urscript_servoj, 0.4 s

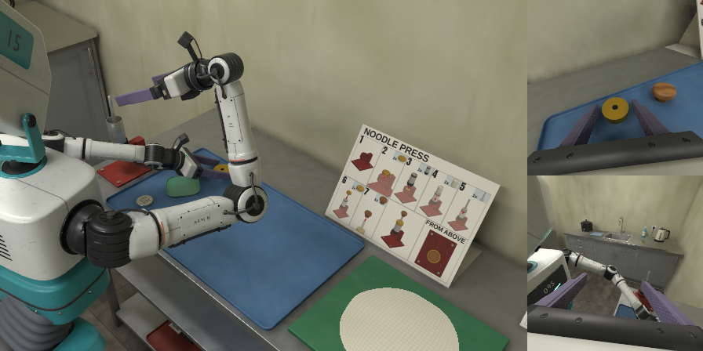R joints 76 29 -17 99 -64 95 -8, 387 -60 1282, -7 91 -40, 100 3 -9, 128. L joints 67 10 -89 58 -149 24 49, 724 -47 823, 73 -44 -52, -52 -85 0, 78. Torso joints 332. Base. Camera -464 -866 1880, 70 39 -60, 48 -88 0
servoj([1.3330, 0.4982, -0.2890, 1.7332, -1.1222, 1.6562, -0.1431]) # right
rq_move(0) # right
servoj([1.1761, 0.1777, -1.5585, 1.0095, -2.6036, 0.4162, 0.8551]) # left
rq_move(99) # left
set_torso([0.332])
set_base([0.000, 0.000, 0.0000])

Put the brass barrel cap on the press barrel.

servoj([1.1699, 0.1792, -1.5521, 1.0062, -2.6134, 0.4057, 0.8589]) # left
rq_move(156) # left
set_base([0.000, 0.000, -0.0001])
